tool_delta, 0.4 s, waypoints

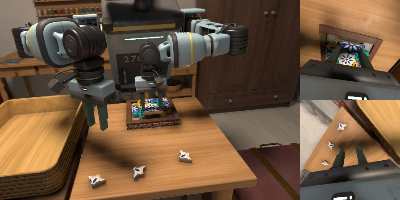R -153 285 465, -2 100 0, -88 -2 48, 34. L -10 366 701, 0 100 0, -99 1 -10, 54. Base. Camera 432, -2 43 90, 100 5 0

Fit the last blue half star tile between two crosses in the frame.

L500500507500500500489 B500500500
